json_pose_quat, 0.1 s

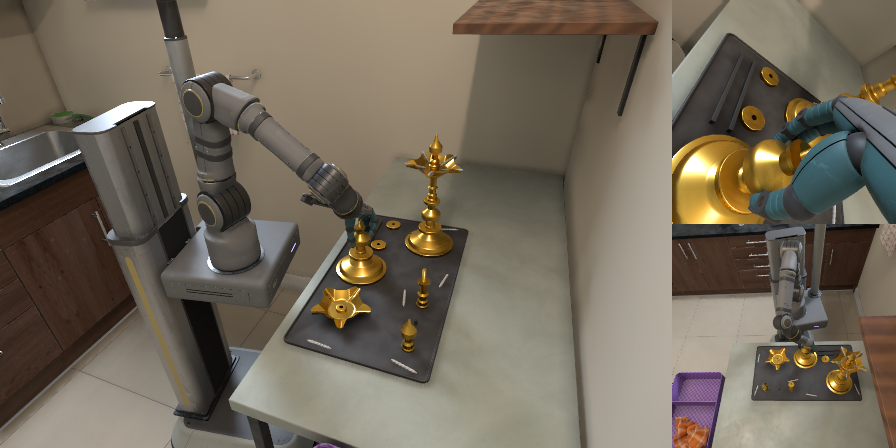R 393 -3 100, 0 -1 -100, 50 87 -1, 41, tips 11 12 104, 20 66 105, 5 66 105. Base. Camera 543 -799 660, -21 81 -54, 98 21 -6
{"arm": {"position": [0.393, -0.003, 0.100], "rotation": [0.001, -0.257, -0.966, 0.003], "gripper": 0.041, "thumb": [0.011, 0.012, 0.104], "index": [0.020, 0.066, 0.105], "middle": [0.005, 0.066, 0.105]}, "base": [0.000, 0.000, 0.000]}

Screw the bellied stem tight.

{"arm": {"position": [0.392, -0.002, 0.100], "rotation": [0.000, -0.547, -0.837, -0.001], "gripper": 0.026, "thumb": [0.015, 0.022, 0.103], "index": [0.020, 0.061, 0.105], "middle": [0.005, 0.062, 0.105]}}
